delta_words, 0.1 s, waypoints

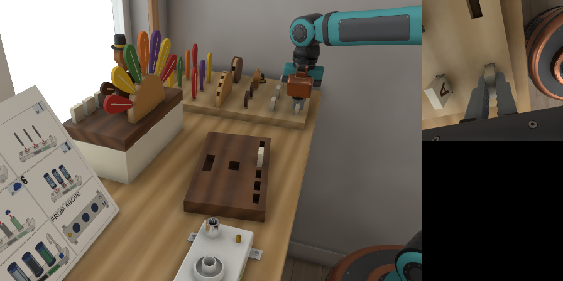R 277 499 1059, 1 100 0, 95 -1 -30, 11. Base. Camera 554, 1 51 86, 100 -3 0

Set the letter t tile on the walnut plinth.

R left 1 up 29 near 3 tipaway 0 close 11 B500500501
